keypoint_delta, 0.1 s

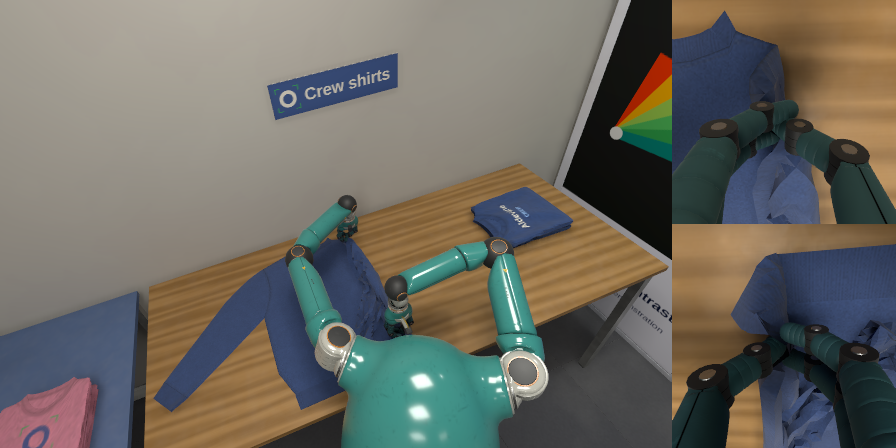R 85 1094 659, 3 100 1, -94 3 -34, 0, tips 0 -7 146, 12 5 146, -12 5 146. L -75 1101 1133, -8 96 26, 96 0 27, 0, tips 0 -2 144, 12 3 144, -12 -10 145. Base. Camera 1185, -8 67 74, 99 11 0

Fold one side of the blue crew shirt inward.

R498501499t500533477i500476486m500476486 L497501499506500502498500500t500473480i500519487m500522489 B500500500
